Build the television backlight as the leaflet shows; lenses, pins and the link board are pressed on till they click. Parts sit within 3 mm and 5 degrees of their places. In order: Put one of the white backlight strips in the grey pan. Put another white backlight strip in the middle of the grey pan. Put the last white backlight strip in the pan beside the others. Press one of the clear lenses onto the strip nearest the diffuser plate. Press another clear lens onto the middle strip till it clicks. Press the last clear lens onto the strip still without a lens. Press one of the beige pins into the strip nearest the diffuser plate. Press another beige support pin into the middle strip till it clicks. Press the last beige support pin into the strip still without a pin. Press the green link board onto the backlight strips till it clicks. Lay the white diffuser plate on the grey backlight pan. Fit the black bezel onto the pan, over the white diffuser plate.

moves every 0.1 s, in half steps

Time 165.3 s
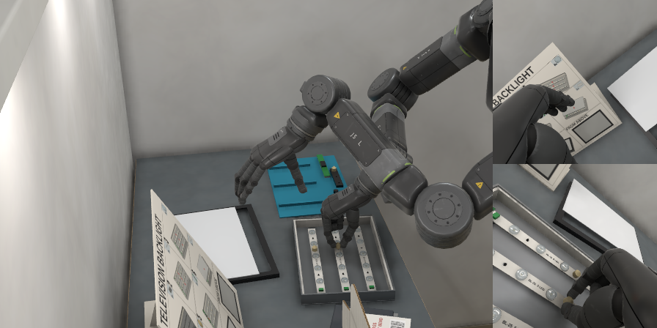C527 R537749635495600502400495497000t517536624i516556625m507545563r490543556l478542551e578694713 L502693596500600500600500509096t515512623i521394624m504394625r487393622l472396602e573679545

hold
R504504500
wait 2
R506506500t503529486
R506510500
R508514503
R508514503
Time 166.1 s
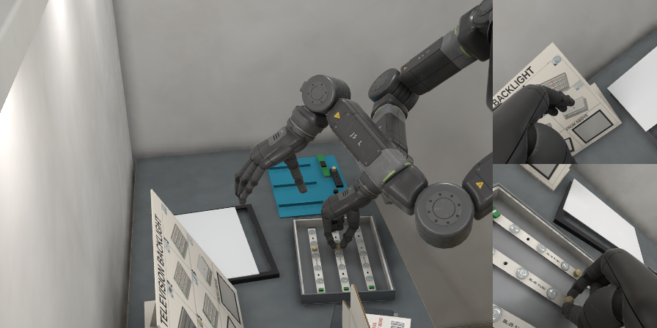C527 R538750635495600501400495497000t516537624i516557625m507545563r490543556l478542551e579694713 L502692596500600500600500509096t515512623i521394624m504394625r487393622l472396602e573679545

R508514503
hold
hold
R508516503
R508518503
R508522503e500502498
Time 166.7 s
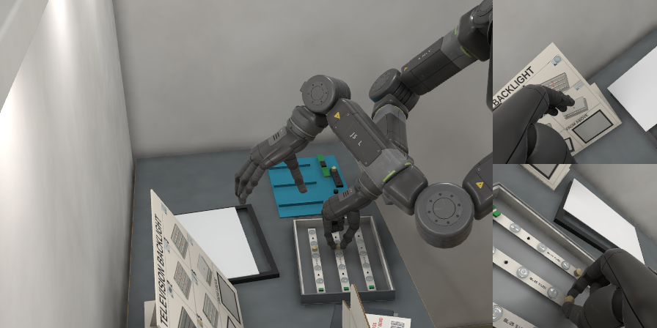C527 R538750635495600501400495497000t516538623i516557626m507545563r490543556l478542551e579694713 L502693596500600500600500509096t515512623i521394624m504394625r487393622l472396602e573679545

R508524503t503527487i506469484
hold
hold
R508508503t502522491i504476489
R508498503t500507498i501491498
